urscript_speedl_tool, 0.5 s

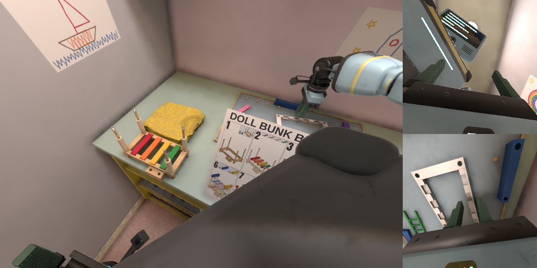R 444 488 539, 0 100 0, 24 0 97, 31. L -146 246 -9, 17 -98 10, -93 -13 35, 110. Base. Head -30 50. Camera 551, 0 76 64, 100 0 0

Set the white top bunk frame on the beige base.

speedl(in_tool([-0.039, 0.001, 0.063, 0.00, 0.00, -0.02]), a=5) # right
rq_move(183) # right
speedl(in_tool([0.000, 0.000, 0.000, 0.00, 0.00, 0.00]), a=5) # left
rq_move(0) # left
set_base([0.000, 0.000, 0.000])
set_head([0.00, 0.00])
